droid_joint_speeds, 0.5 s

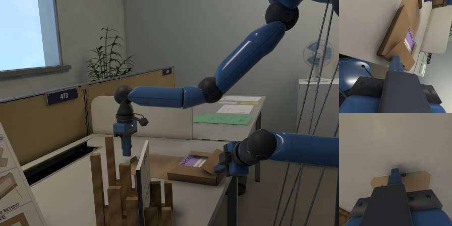R joints 2 39 56 0 -95 24, 662 -235 788, 2 -1 -100, -44 -90 0, 0. L joints -11 -24 120 48 -66 9, 358 7 797, 33 -76 -56, -7 -62 79, 0. Torso joints 608. Base. Camera 563 948 1176, -6 -98 -20, -100 7 -4

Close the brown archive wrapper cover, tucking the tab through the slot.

[-0.01, -0.05, 0.10, -0.01, -0.02, 0.01, 0.63, 0.00, 0.00, 0.00, 0.00, 0.00, 0.00, 1.00, 0.000, 0.000, 0.000, 0.000]
